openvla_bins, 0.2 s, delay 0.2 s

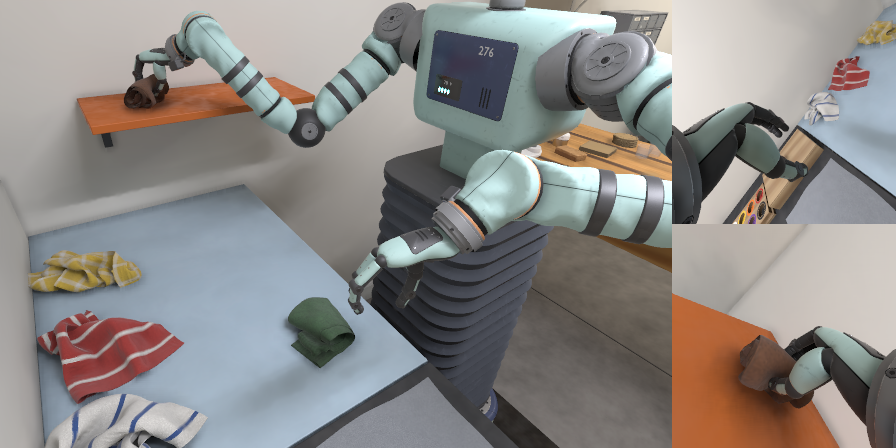R -432 -309 922, -41 70 58, -86 -51 0, 17, tips 9 22 104, 18 51 105, 3 53 105. L 55 95 503, -27 85 44, 90 7 43, 52, tips 12 -7 105, 18 -71 106, 4 -72 105. Base. Camera 1414, 3 -84 -53

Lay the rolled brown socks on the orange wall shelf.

133 134 129 129 127 133 6 128 128 128 128 128 128 128 128 128 128 128 128 128 128 128 165 128 128 128 128 128 128 128 128 128 128 128 128
